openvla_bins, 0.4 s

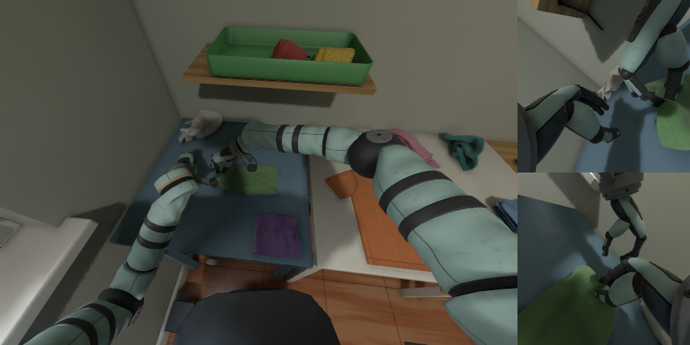R -132 -5 613, -17 57 80, -98 -13 -11, 0, tips 13 36 103, 18 46 105, 3 45 103. L -219 -15 584, -11 26 96, 28 93 -22, 34, tips 12 -16 104, 18 -63 106, 3 -63 105. Base. Head -3 41. Camera 1278, 1 -59 -81

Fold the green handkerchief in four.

133 125 122 128 122 134 0 128 128 128 128 128 128 128 128 128 128 128 128 128 128 128 110 128 128 128 128 128 128 128 128 128 128 128 128 128 128
